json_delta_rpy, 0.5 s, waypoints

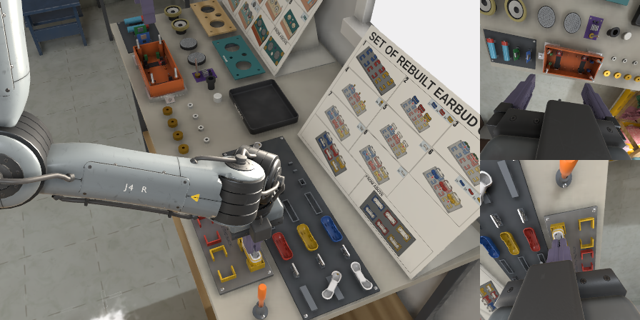R 266 -383 813, 0 0 -100, -100 0 0, 3. L 240 270 945, 0 0 -100, 0 -100 0, 94. Base. Camera 87 -785 1552, 24 61 -75, 93 -36 0

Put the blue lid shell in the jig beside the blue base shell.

{"right": {"position": {"x": 54.8, "y": -2.6, "z": 14.2}, "rotation": {"roll": 0.0, "pitch": -0.1, "yaw": 0.1}, "grip": 0.32}, "left": {"position": {"x": -0.5, "y": 0.6, "z": 0.6}}}
